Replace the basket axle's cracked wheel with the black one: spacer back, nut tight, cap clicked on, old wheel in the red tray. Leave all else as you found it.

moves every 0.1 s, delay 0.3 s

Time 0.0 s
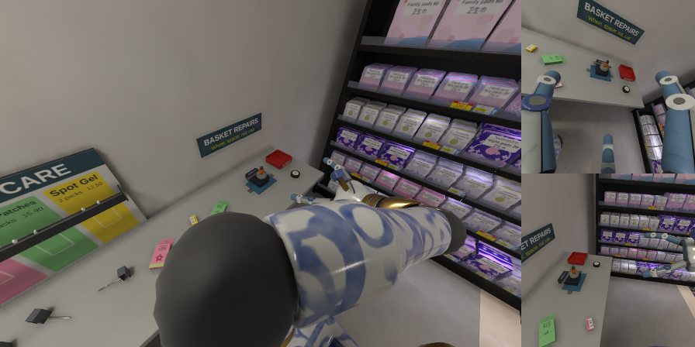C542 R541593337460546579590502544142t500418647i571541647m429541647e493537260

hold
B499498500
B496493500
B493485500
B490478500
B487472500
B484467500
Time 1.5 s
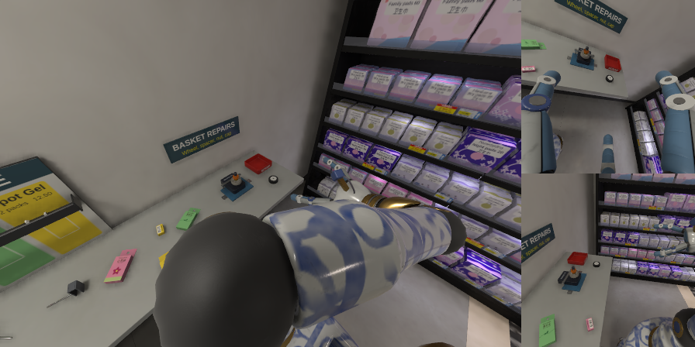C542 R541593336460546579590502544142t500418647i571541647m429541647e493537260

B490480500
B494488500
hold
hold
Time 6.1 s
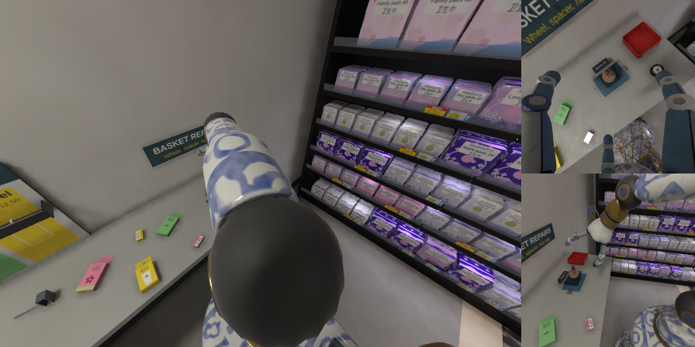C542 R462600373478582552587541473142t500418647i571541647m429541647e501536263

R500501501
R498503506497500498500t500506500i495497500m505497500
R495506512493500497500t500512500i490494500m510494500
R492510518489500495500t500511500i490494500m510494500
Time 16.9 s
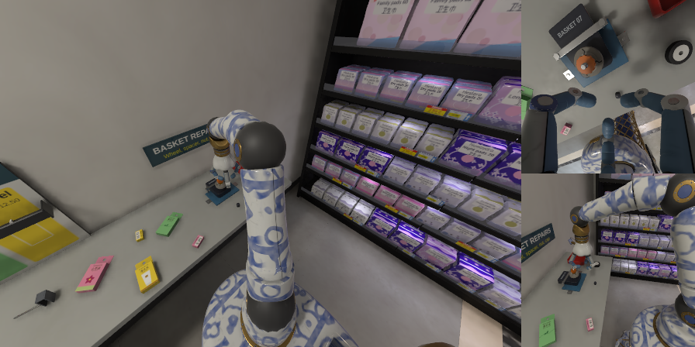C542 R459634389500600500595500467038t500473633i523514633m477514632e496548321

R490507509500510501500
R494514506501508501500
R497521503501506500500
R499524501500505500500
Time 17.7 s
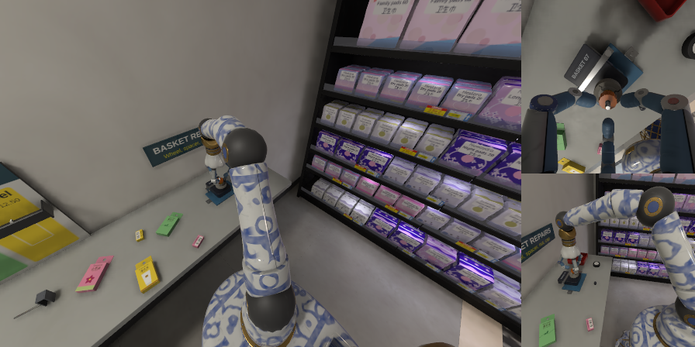C542 R451643397500600500581500441038t500473633i523514633m477514632e490555330

hold
hold
R500500500500502500500t500503500i497498500m503498500
R500500500500503500500t500505500i496497500m504497500
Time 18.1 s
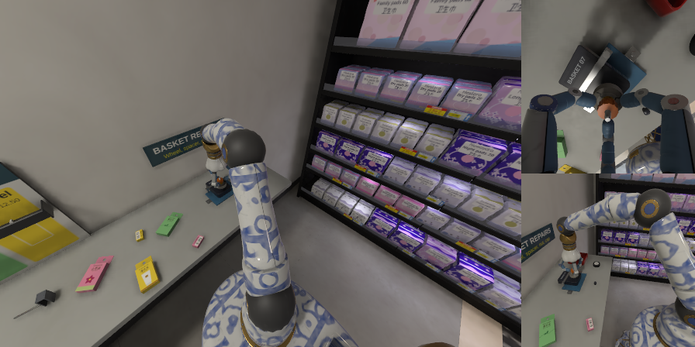C542 R451646397500600500580500439038t500473633i523514633m477514632e489556330

R500499500500501500500i496497500m504497500
R500499500500498500500t500504500i496497500m504498500
R500500500500496500500t500503500i495498500m504498500e504500502
R500500500500496500500t500503500i495498500m504498500e504500502
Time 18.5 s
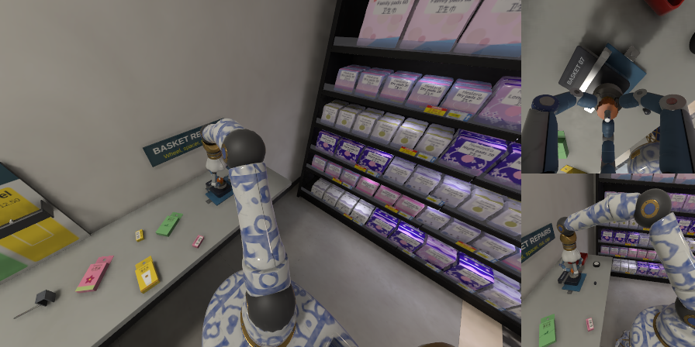C542 R451646397500600500578500438031t500477633i521512633m479512633e489556330

R501500500500496500500t500503500i495498500m504498500e503500501
R500500500500495500500t500502498i496498497m504498497
R500500500500491500500t500508494i488493491m513493491
R500500500500485500500t500511492i485491487m516491487
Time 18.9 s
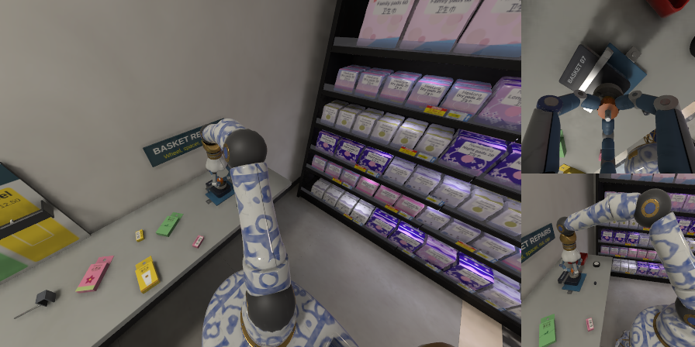C542 R451646397500600500581500442023t500480633i516509633m483510633e490556331

R500499501501475500500
R500499501501465500500t500511493i485489488m518493488
R500499501500455500500t500512492i485487486m521493486
R500499501500448499500t500514491i484484484m524494484e511505507
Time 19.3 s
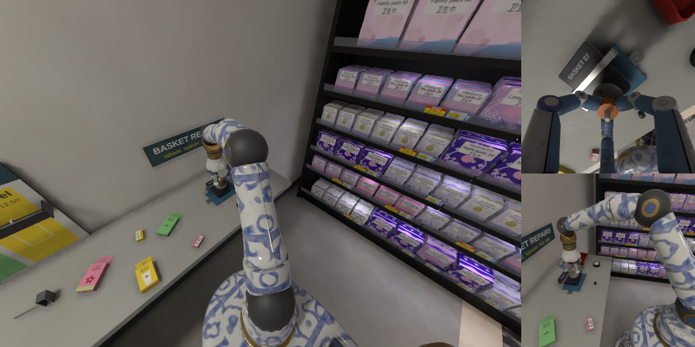C542 R451646397500600500590500457021t500481632i514510632m482507632e491556331

R500499501500445499500t500514490i483483483m525494482
R500499501500444500500
R500499502500444500500
R500499502500444500500e512506508
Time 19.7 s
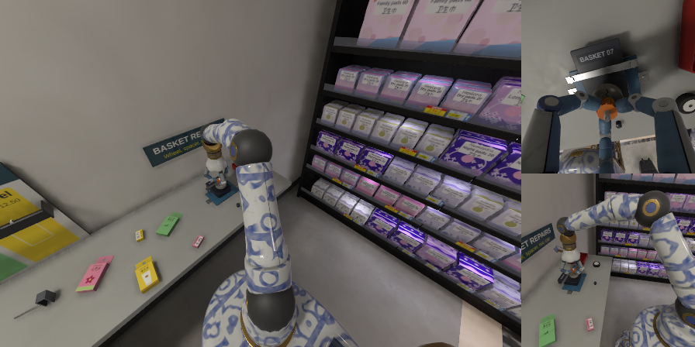C542 R451646398500600500597499523021t500481632i514511632m482507632e495558334

R499499502500444499500
R499499502500444499500
R499499502500444499500e512509509
R499499502500443499500
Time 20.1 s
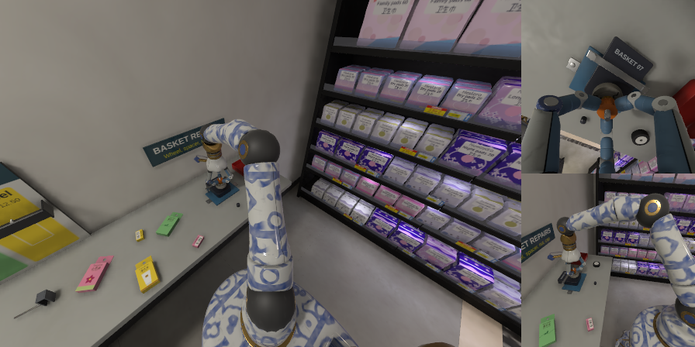C542 R451646398500600500548500588021t500481632i515510632m483507632e500560336

R499499501500444499500i481485482m522493483
R499499501500444499500
R499499501500444499500e511510509
R499499500500444499500
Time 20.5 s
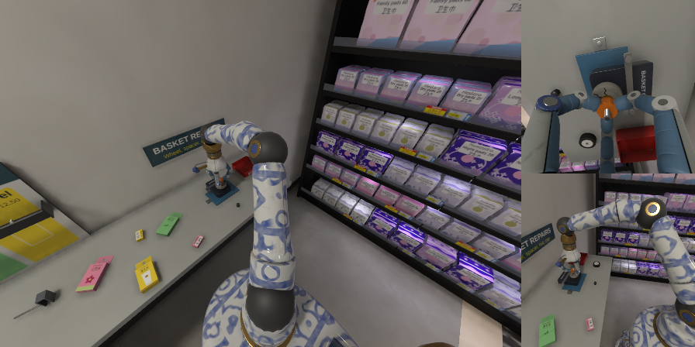C542 R450646398500600500468500595020t500480632i516508632m484508632e504563339

R499499500500444500500
R500499499500445500500e510511507
R500499499500444499500
R501499499501444499500i478487481m519491484
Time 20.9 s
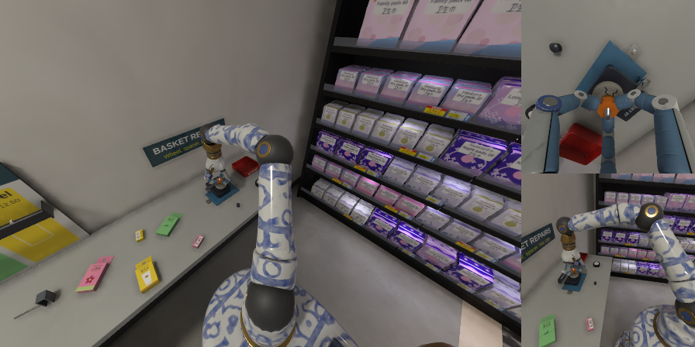C542 R450646398500600500409500541020t500480632i517508633m486509632e509567342

R501499499501444500500e511510507
R502499499500444500500
R502499499500444499500
R503499499500444499500e508513506
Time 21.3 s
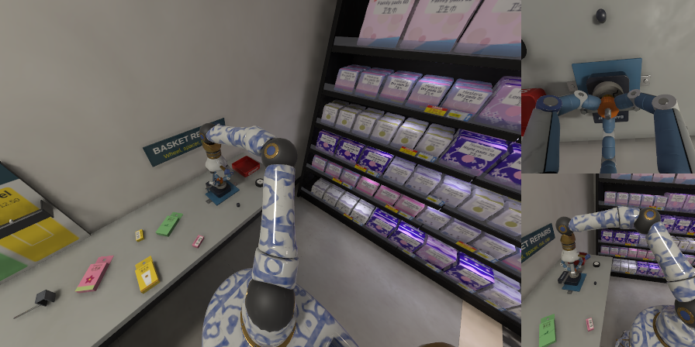C542 R450646397500600500408500460020t500481632i517508633m486509632e513571345

R503499500500445499500
R504499500500444499500
R504499501500444500500e508512506
R504499501500446500500e508514507
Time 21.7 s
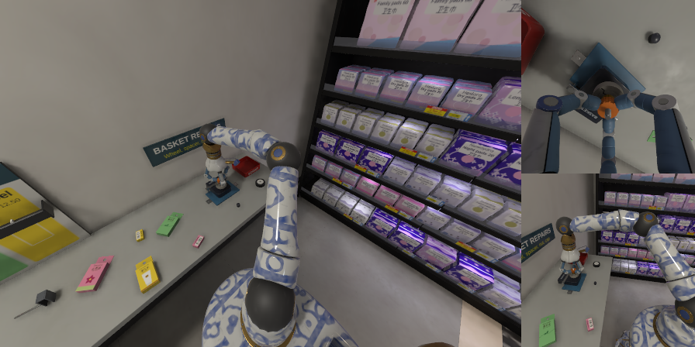C542 R450645397500600500467500406020t500481632i517508633m486509632e516576348

R504499502500453499500e506511505
R504499502501464499500e503507503
R504499502500480500500
R503499502500493500500
